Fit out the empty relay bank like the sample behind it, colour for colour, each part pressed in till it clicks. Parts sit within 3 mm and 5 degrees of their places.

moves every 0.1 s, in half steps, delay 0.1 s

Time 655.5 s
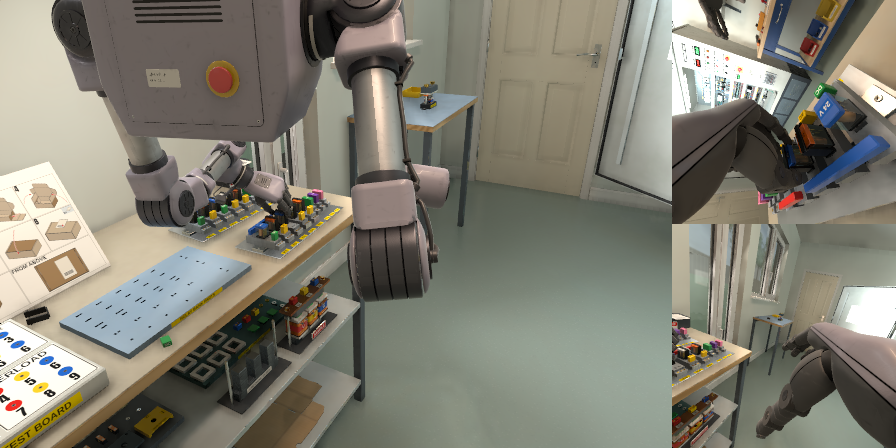C526 R530612505474581553538458583096t515488623i526605624m505606625r484606622l460602603e513578381 L455646569527583549408507538024t515486625i522434627m505459610r489460566l473463559e410599479

L496468498498500501500t500502499i501488498m500499474
L476458484494502505500t500503499i501490499m500496481
L452454467488504510500t499501500i500496500m500497491
L422460448482506515500t500499500m500498494
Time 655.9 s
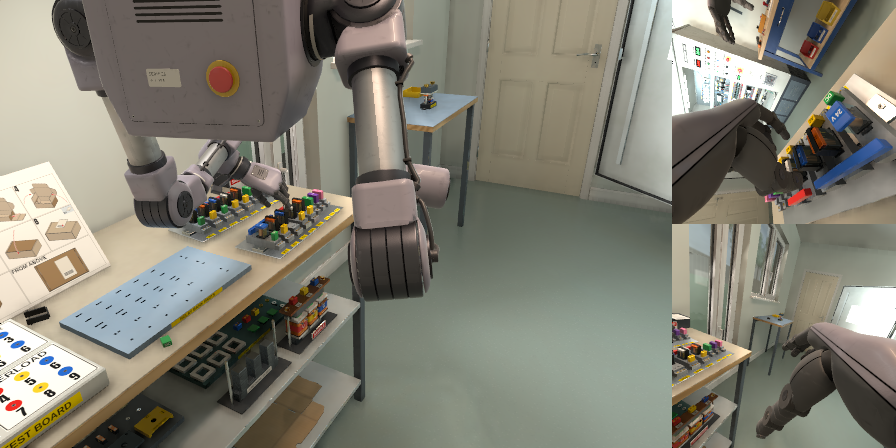C526 R530612505474581553538459583096t515488623i526605624m505606625r484606622l460602603e513578381 L450638566524586545408505539033t515488624i523422625m505459579r489460566l473463559e408600477

L404470435476508518500t500497500
L393478428473508520500t500497500m500498496
L391484427472510523500
L393490428474510522500
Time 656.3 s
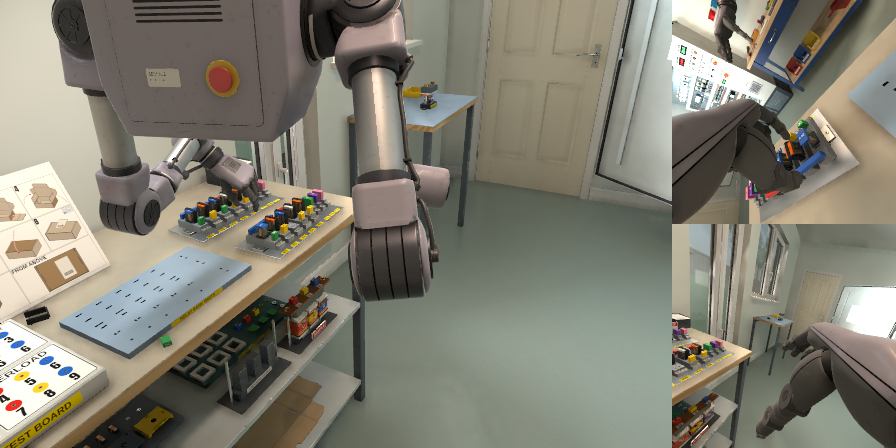C526 R530612505473581553538459583096t515488623i526605624m505606625r484606622l460602603e513578381 L432633553515594531409500542030t515485624i523423626m505457575r489460566l473463559e394600474

L391494427473508520500t500499500
L386496423471508522500
L390500425471510522500
L392502424471510522500
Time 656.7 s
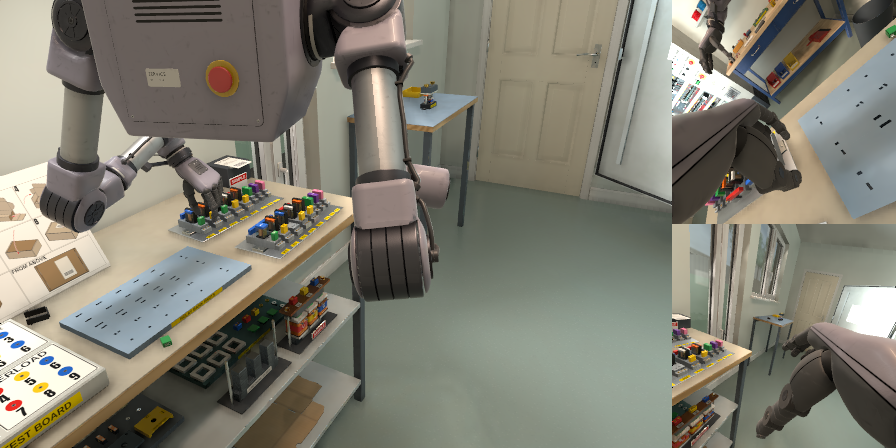C526 R530612505473581553538459583096t515488623i526605624m505606625r484606622l460602603e513578381 L406632535499600510413494549030t515484624i523423626m505456574r489460566l473463559e363591469

L390504425471508522500
L390506425472508523500
L391510427474510522500
L396512428473510520500
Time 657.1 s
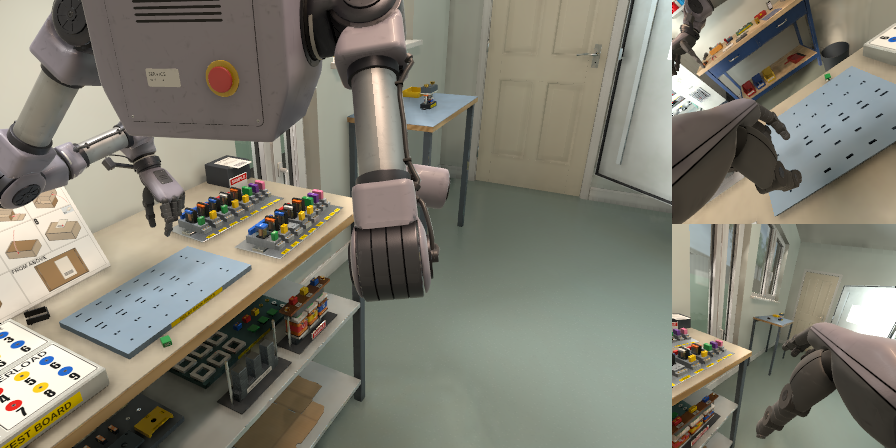C526 R530612505473581553538459583096t515488623i526605624m505606625r484606622l460602603e513578381 L385633520485599493417491555030t515484624i523423626m505456574r489460566l473463559e345579467

L394514427473508520500
L394518427474508522500
L393524425474508522500
L394528427474508522500
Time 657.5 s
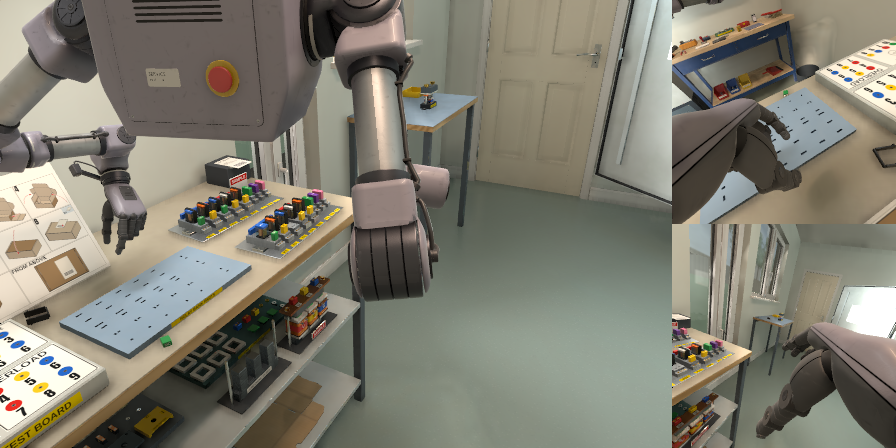C526 R530612505473581553538459583096t515488623i526605624m505606625r484606622l460602603e513578381 L360637502468591474423490563030t515484624i523423626m505456574r489460566l473463559e329562464

L396534428474508522500
L401546432475508521500
L412558435477508519500
L436560452483506514500
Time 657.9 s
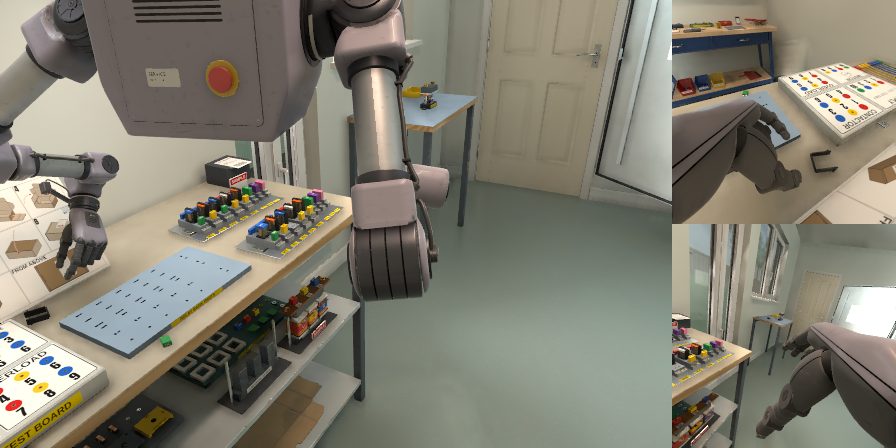C526 R530612505474581553538459583096t515488623i526605624m505606625r484606622l460602603e513578381 L338646487454580461428492568030t515484624i523423626m505456574r489460566l473463559e332566458

L464554473489504509500
L485536489497504505500
L499518498
L501506502
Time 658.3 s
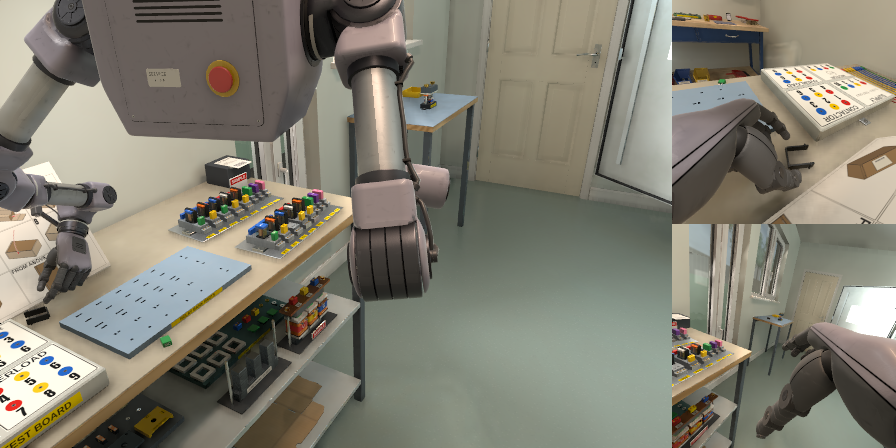C526 R530612505474581553538459583096t515488623i526605624m505606625r484606622l460602603e513578381 L332653483450576458429492570030t515484624i523423626m505456574r489460566l473463559e340574456

hold
hold
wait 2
L497508487
L495516473500498500500
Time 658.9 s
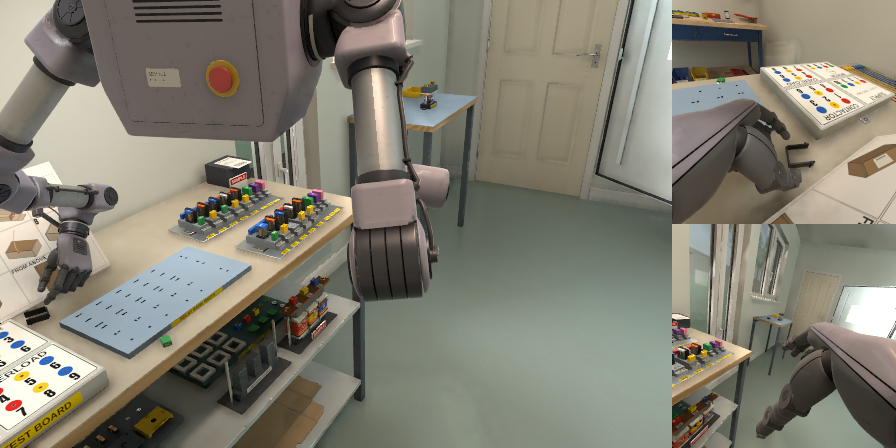C526 R530612505474581553538459583096t515488623i526605624m505606625r484606622l460602603e513578381 L333654483449576459430491571030t515484624i523423626m505456574r489460566l473463559e340574455

L494528471
L497536484
L500534497
L500524500
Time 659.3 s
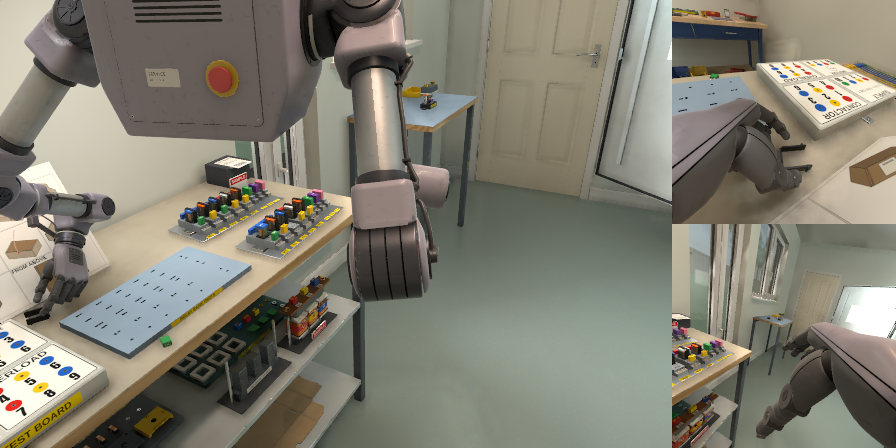C526 R530612505474581553538459583096t515488623i526605624m505606625r484606622l460602603e513578381 L332659478450576458429492570030t515484624i523423626m505456574r489460566l473463559e343576453

L500512500
L500506500
hold
hold
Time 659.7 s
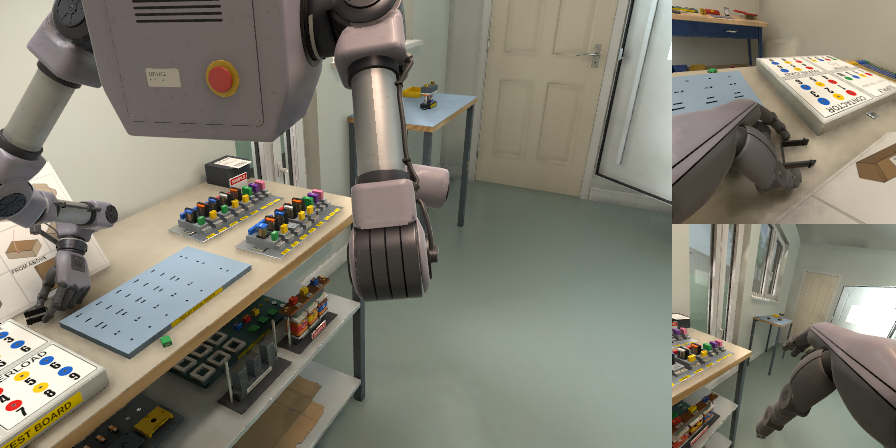C526 R530612505474581553538459583096t515488623i526605624m505606625r484606622l460602603e513578381 L332662478450576458429492570029t516484624i523423626m505456574r489460566l473463559e346579454

hold
Lt499500500
Lt499499500i500502500
Lt499495500i499505500
hold
L500500500i499505500
Lt499495500i499505500
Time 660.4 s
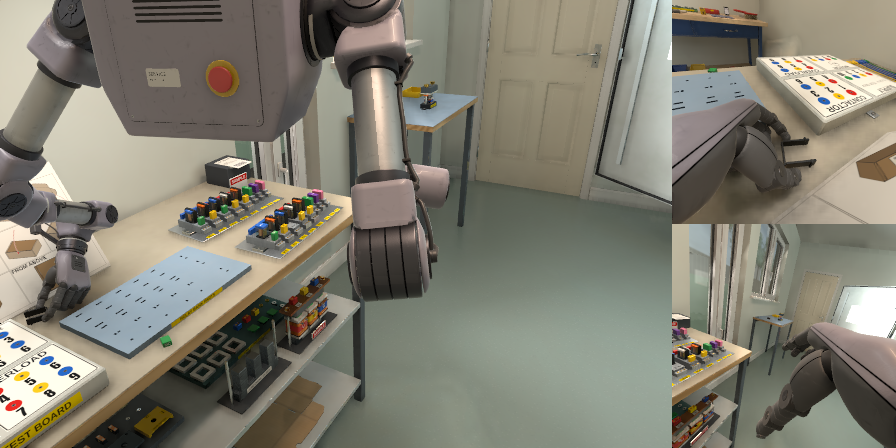C526 R530612505474581553538459583096t515488623i526605624m505606625r484606622l460602603e513578381 L332662479450576458429491570024t516481624i523428626m505456574r489460566l473463559e346579454

Li499505500
Lt500495500i500505500
Lt500496499i500503499
Lt500489498i499509498m500500498r500500498l500499498
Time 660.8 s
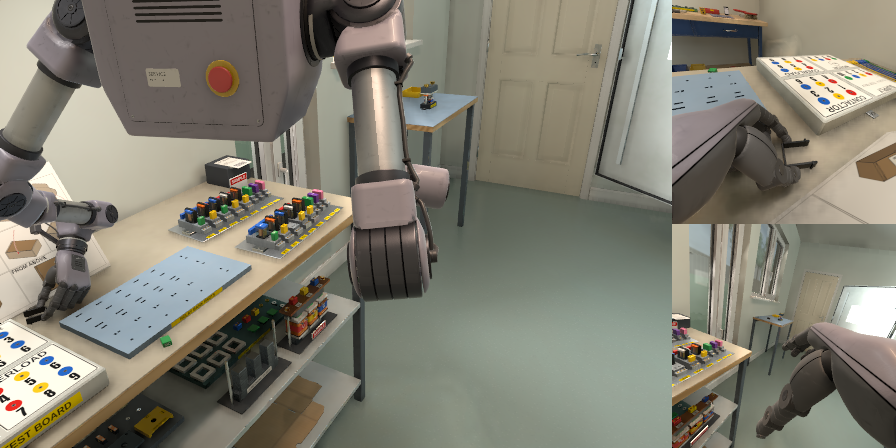C526 R530612505474581553538459583096t515488623i526605624m505606625r484606622l460602603e513578381 L332662479450576458429491570021t516480625i522432626m505456574r489460566l473463559e346579454

Lt501483496i499515495m500500497r500500497l500500497
Lt500488498i499511497m500500497r500500497
Lt501486497i499512496m500500497r500500497l500500498
Lt501484497i499514496m500500497r500500497l500500498
Lt501483496i499515495m500500497r500500497l500500498
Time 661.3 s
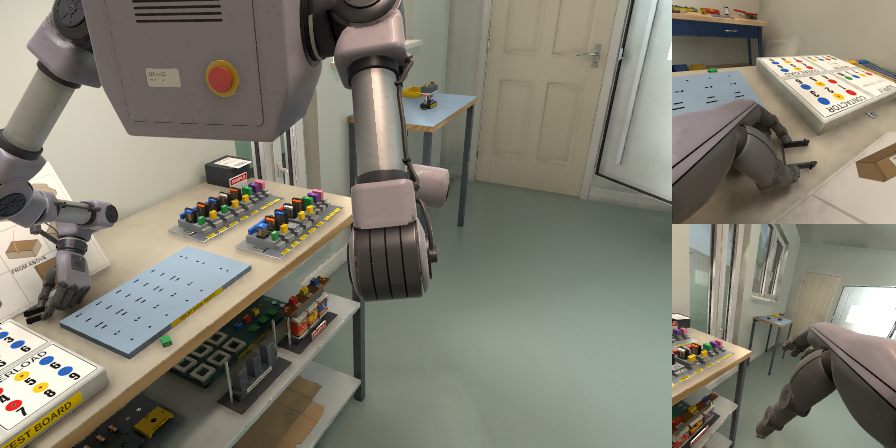C526 R530612505474581553538459583096t515488623i526605624m505606625r484606622l460602603e513578381 L332662479450576458429491570019t515479624i522433625m505456570r489460562l473462556e346579454

Lm500500497r500500497l500500498
Lm500500497r500499497l500499498
L500498500m500500497r500499497l500499498
L502486499
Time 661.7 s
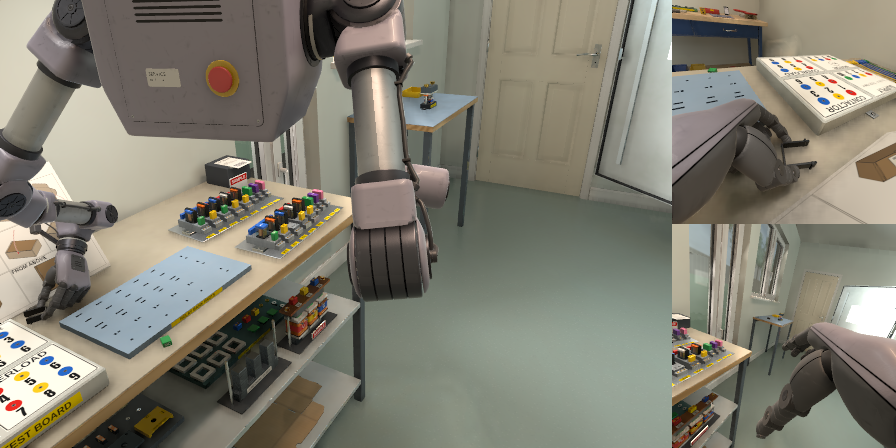C526 R530612505474581553538459583096t515488623i526605624m505606625r484606622l460602603e513578381 L332662479450576458429491570019t515478624i522433625m505456566r488459558l473462553e346579454

L503470500500500497500t502486497i499513497m500499497r500499498l500499498
L512450505504502492500t503491498i500508498
L530434511509504482500t503492499i499507499r500498499l500499499
L561432520516506469500t502491498i499509497r500499500l500499499
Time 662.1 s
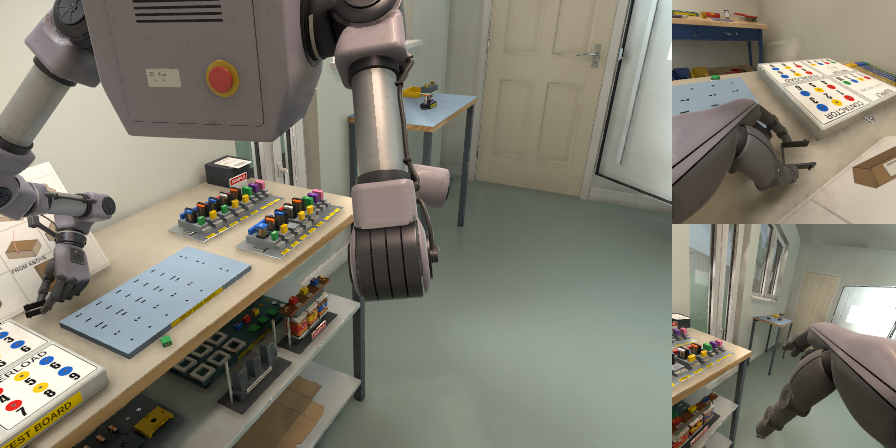C526 R530612505473581553538459583096t515488623i526605624m505606625r484606622l460602603e513578381 L334654479452579461430493571020t514478624i522432625m505455563r488458556l472461551e336569453

L588436528522508455500t502489498i499511497
L605450532525510445500t502487497i499513496
L611460532526510441500t502485497i499514496
L608474532526510441500t503483496i499516495
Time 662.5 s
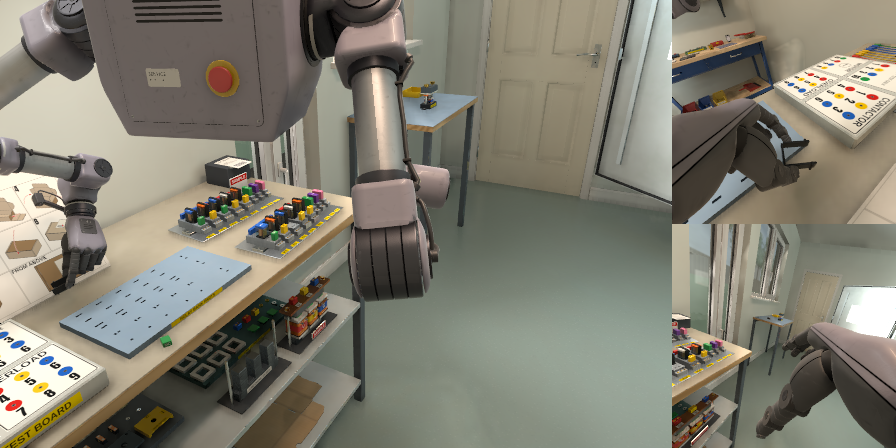C526 R530612505473581553538459583096t515488623i526605624m505606625r484606622l460602603e513578381 L353643486478595477434503575019t515478624i522432625m505455563r488457556l472460550e322549461

L609480534526510441500
L609488534528510443500
L608494535528510443500
L609500537529510442500
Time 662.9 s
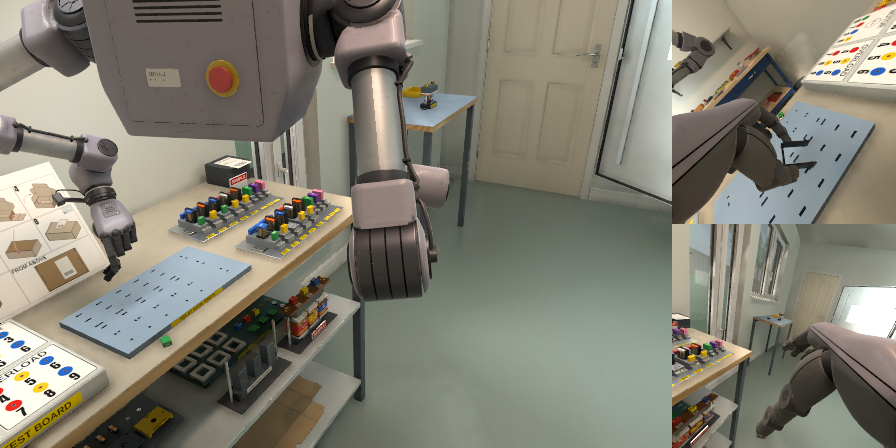C526 R530612505474581553538458583096t515488623i526605624m505606625r484606622l460602603e513578381 L377639493516599496443512582019t515478624i522432625m505455563r488457556l472460550e323550462

L609504537529510442500
L608508535529510444500t502489498i499511497
L608514535529510444500t502494499i499507498
L601524533527510448500l500500501
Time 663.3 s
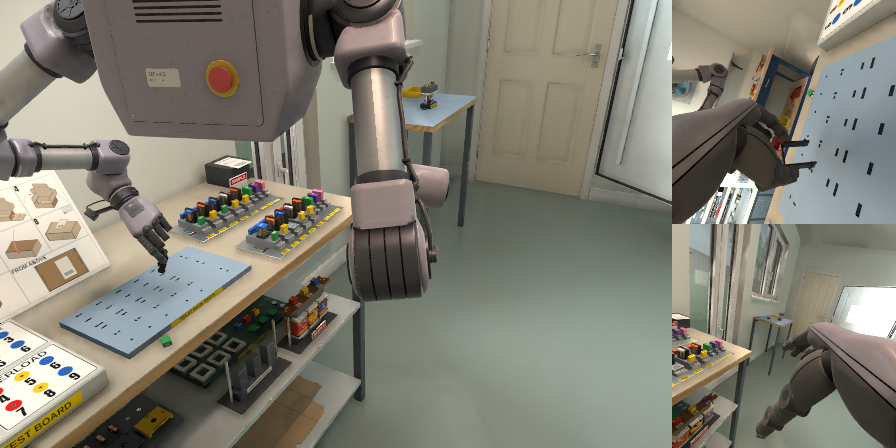C526 R530612505474581553538458583096t515488623i526605624m505606625r484606622l460602603e512578381 L401640501554583512456516588019t515478624i522432625m505455563r488457556l472460550e336570453

L591532531524510454500
L562536521516506469500m500500501
L526530509507504486500
L503520500
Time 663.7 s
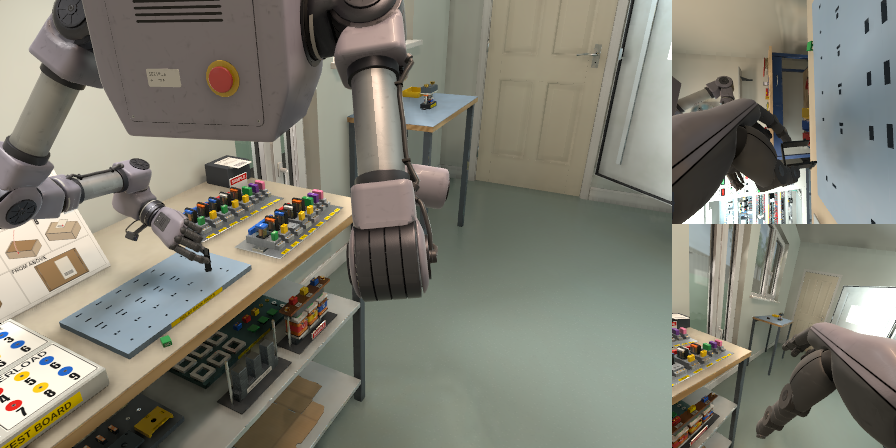C526 R531612505474581553538458583096t515488623i526605624m505606625r484606622l460602603e512578381 L418645507576562519465514593020t515479624i522432625m505455563r488457556l472460551e353585452

L500510500
L500504500
hold
hold
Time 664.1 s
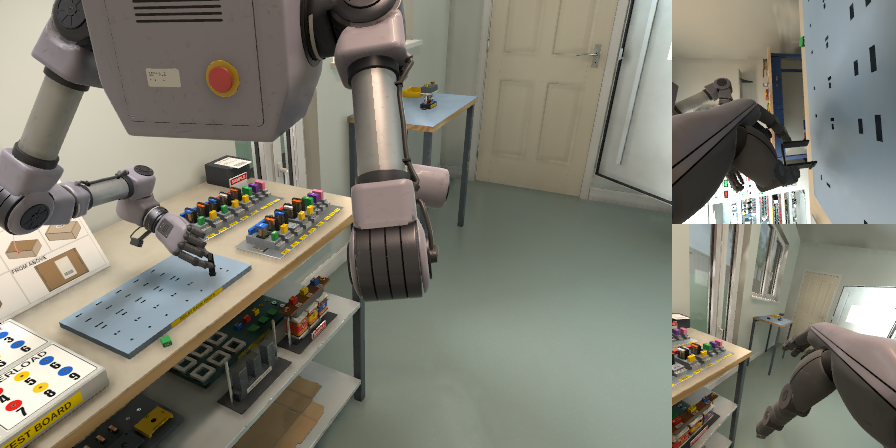C526 R530612505474581553538459583096t515488623i526605624m505606625r484606622l460602603e513578381 L418647507576562519466514593020t515479624i522432625m505455564r488457556l472460551e355585452

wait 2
L500510497
L500518494
L502516496
L500510497
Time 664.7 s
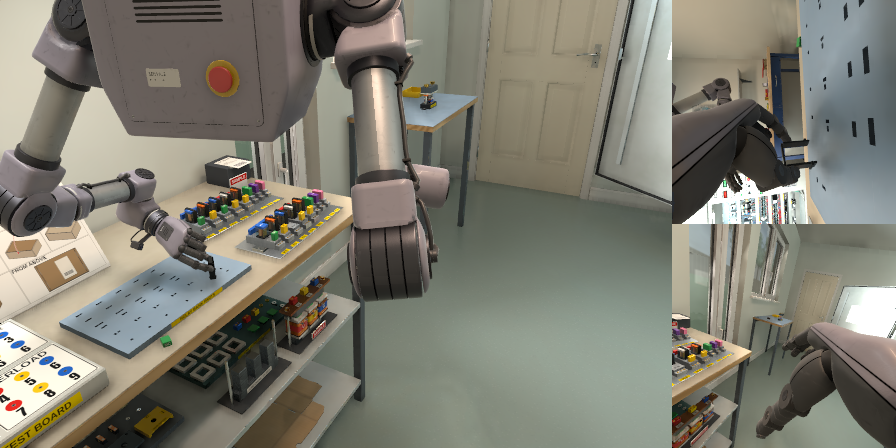C526 R530612505474581553538459583096t515488623i526605624m505606625r484606622l460602603e513578381 L418650506577562519466514593020t515479624i522432625m505455564r488457556l472460551e356586452

L500508500
L500508500
hold
hold
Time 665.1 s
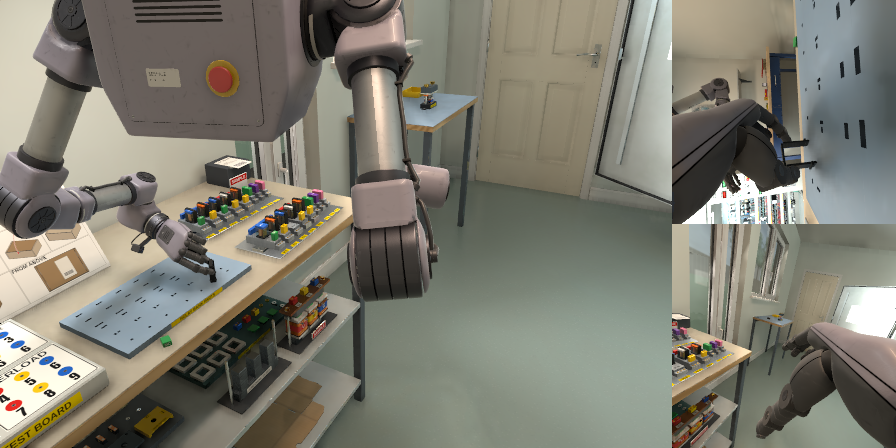C526 R530612505474581553538458583096t515488623i526605624m505606625r484606622l460602603e513578381 L418651506576562519466514593020t515479624i522432625m505455564r488457556l472460551e357587452

hold
Lt501496500i500503500
Lt500499500i500501500
Lt500501500i500499500
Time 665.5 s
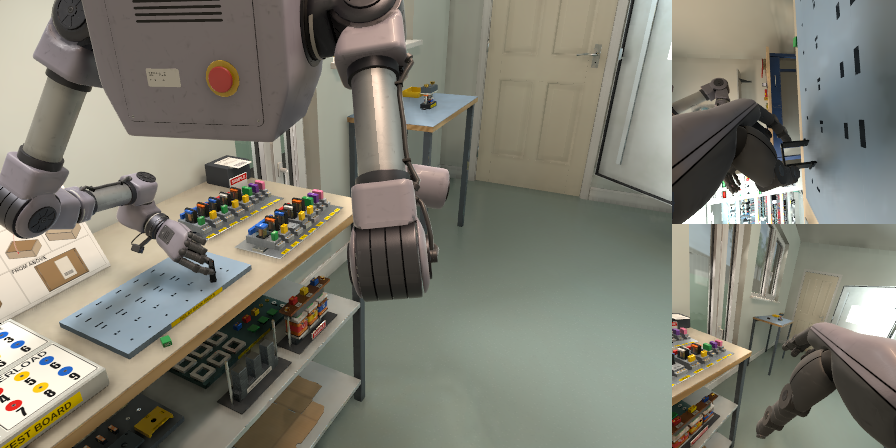C526 R530612505474581553538459583096t515488623i526605624m505606625r484606622l460602603e513578381 L418651506576562519466514593022t515480624i522431625m505455564r488457556l472460551e357587452

hold
Lt500501500i500499500
Lt500501500i500499500
Lt500505500i500495500
Lt501506500i501492500m500501505r500502504l500501504
Lt500504500m500502507r500503506
Lm500501507r500503507l500501505
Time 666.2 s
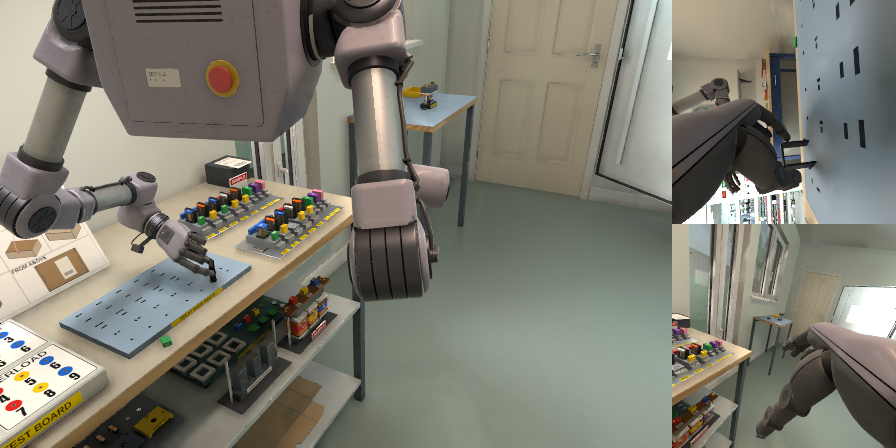C526 R530612505474581553538459583096t515488623i526605624m505606625r484606622l460602603e513578381 L418651506576562519466514593031t515486624i523423625m505457568r488459559l473461554e358587452

Lm500500505r500501506l500501504
Lm500499504l500501504
hold
L500498500r500500501
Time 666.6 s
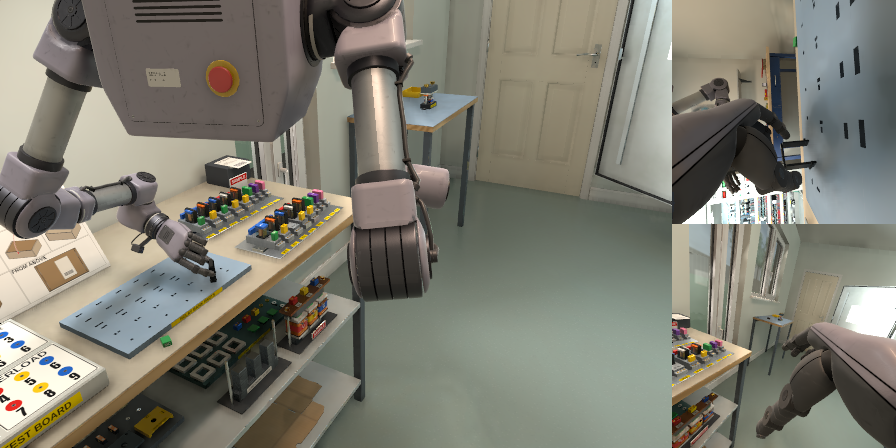C526 R530612505474581553538459583096t515488623i526605624m505606625r484606622l460602603e513578381 L418651506576562519466514593032t515486624i523422625m505456573r489460565l473462559e358587452

L502496499498498510500
L504494499493500526500
L507494499490500535500
L508492501490500535500
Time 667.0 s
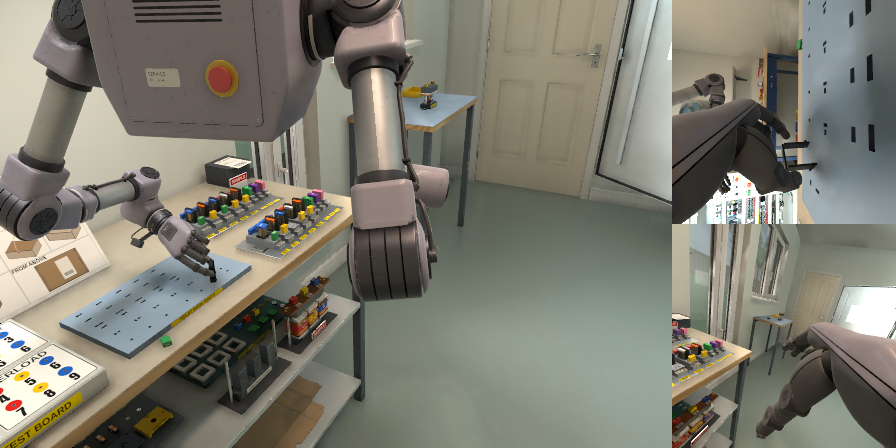C526 R530612505474581553538459583096t515488623i526605624m505606625r484606622l460602603e513578381 L418651506569571517464512593032t515486624i523422625m505456574r489460566l473462559e359588450

L506494500493500526500
L503496500496500517500
hold
hold
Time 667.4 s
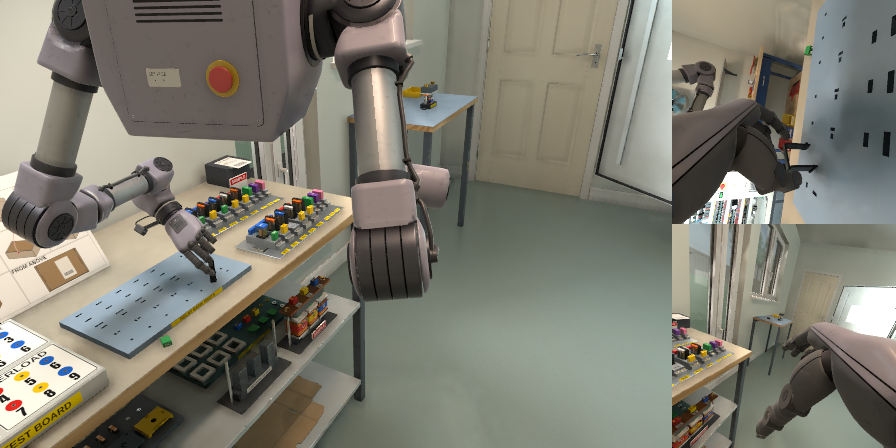C526 R530612505474581553538458583096t515488623i526605624m505606625r484606622l460602603e513578381 L419650506556582514462511592032t515486624i523422625m505456574r489460566l473462559e366591449

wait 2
Lm500503503
Lm500501505
Lm500501505
Lm500501505
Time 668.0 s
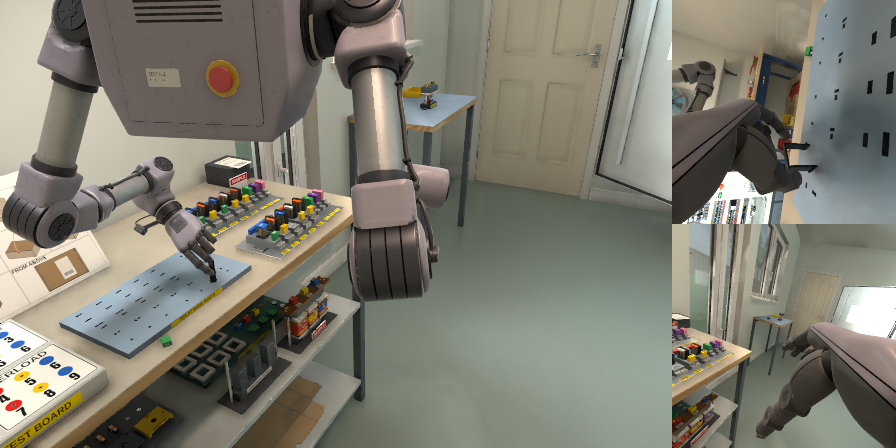C526 R530612505474581553538459583096t515488623i526605624m505606625r484606622l460602603e513578381 L419650506556582514462511592031t515486624i523422625m505458578r489460566l473462559e366591449

Lm500501505
Lm500501504
Lm500501505
Lm500501504
Lm500501504
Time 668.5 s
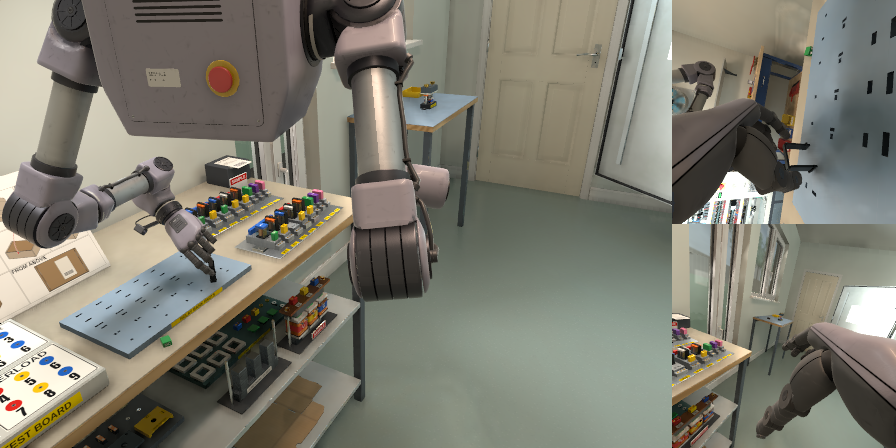C526 R530612505474581553538459583096t515488623i526605624m505606625r484606622l460602603e513578381 L419650506556582514462511592030t515486624i523422625m505460588r489460566l473462559e366591449

Lm500501504
Lm500501504
Lm500501505
Lt501493500i499507500m500501505
Lt501492500i499507501m500500505
Li499507501m500500505
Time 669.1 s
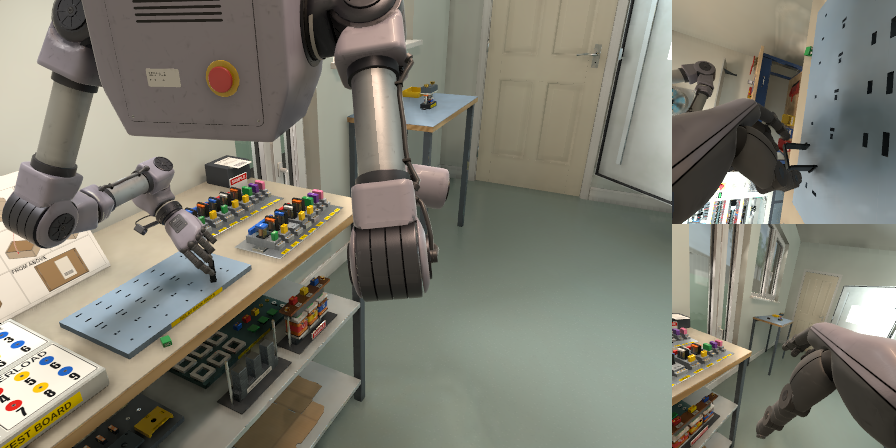C526 R530612505474581553538459583096t515488623i526605624m505606625r484606622l460602603e513578381 L419650506556582514462511592022t516481624i523427626m505461596r489460566l473462559e366591449

Li499508500m500500505
Li499510499m500500505
Lt500498500i499510499m500499505
Lt501495500i499510499m500499505
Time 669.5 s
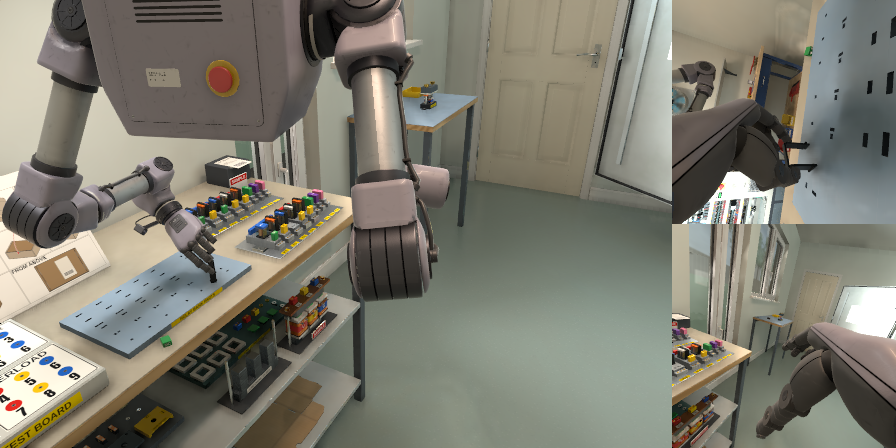C526 R530612505474581553538459583096t515488623i526605624m505606625r484606622l460602603e513578381 L419650506556582514462511592019t515481625i522433627m505461602r489460566l473462559e366591449

Lt502492499i499511498m500499505
Lt502488499i499511498m500499505
Lt503485498m500498505
Lt503482497m500498505
hold
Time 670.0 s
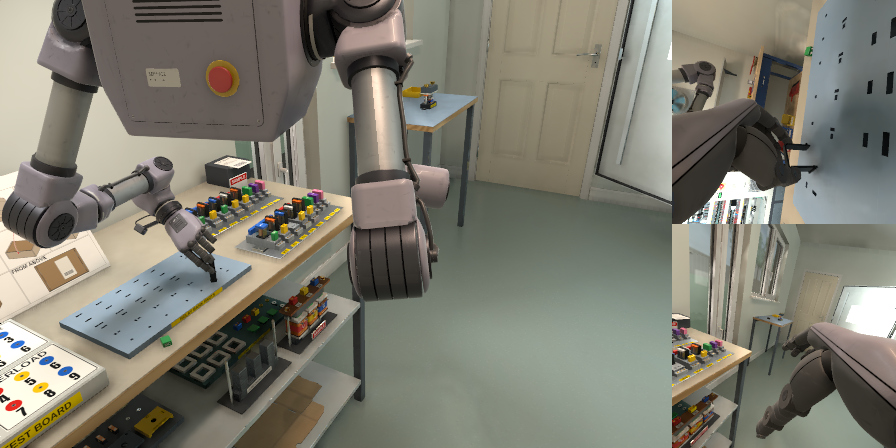C526 R530612505474581553538458583096t515488623i526605624m505606625r484606622l460602603e513578381 L419650506556582514462511592019t516480625i522434628m505459611r489460566l473462559e366591449

hold
L502488499
L503472500
L506450510500494500500
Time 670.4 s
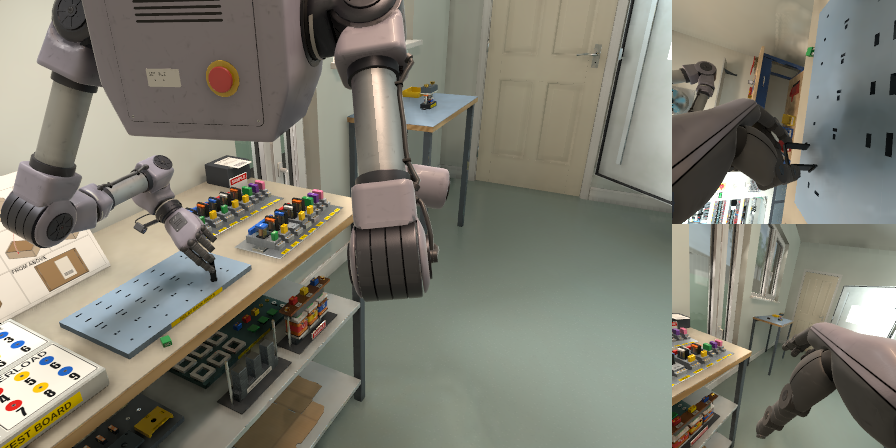C526 R530612505474581553538459583096t515488623i526605624m505606625r484606622l460602603e513578381 L419647506556582514462511592018t516478625i522433628m505458613r489460566l473462559e364590449

L512436524500488500500
L527430548500474500500
L543436573500460500500
L555450590500450500500
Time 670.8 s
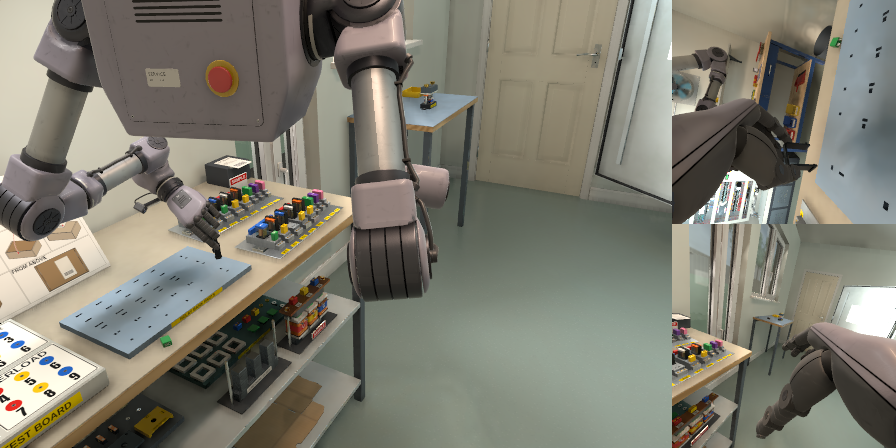C526 R530612505474581553538459583096t515488623i526605624m505606625r484606622l460602603e513578381 L424634516552582523446510584018t516478625i522433628m505458613r489460566l473462559e360589452

L559466599499446498500
L563480604500442497500
L562492605502442499500
L558504597503446500500
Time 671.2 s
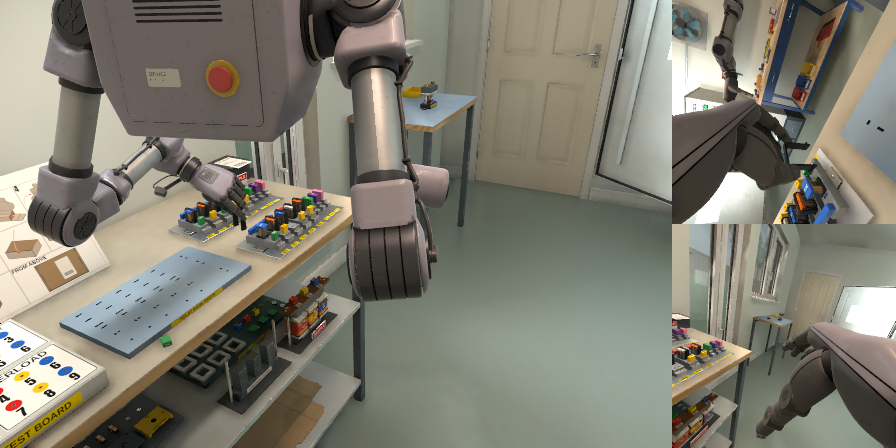C526 R530612505474581553538458583096t515488623i526605624m505606625r484606622l460602603e512578381 L436629537540582541418511556018t516478625i522433628m505458613r489460566l473462559e378597457

L552516584501452502500
L534524553501470502500
L515526524501486502500
L500520506
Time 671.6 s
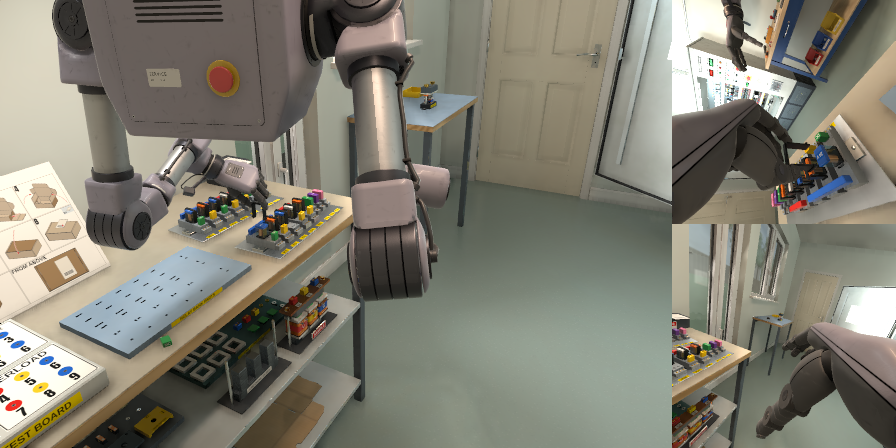C526 R530612505474581553538458583096t515488623i526605624m505606625r484606622l460602603e512578381 L443632550529582549407511536018t516478625i522433628m505458613r489460566l473462559e395600459

L500512500
hold
hold
hold
